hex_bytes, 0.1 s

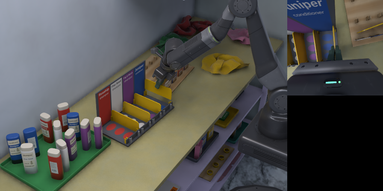R 69 1113 1647, -27 94 21, 61 0 79, 2. Base. Camera 1212, 0 58 82, 100 0 0

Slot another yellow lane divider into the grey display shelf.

8008058288178017F9FF1800800800
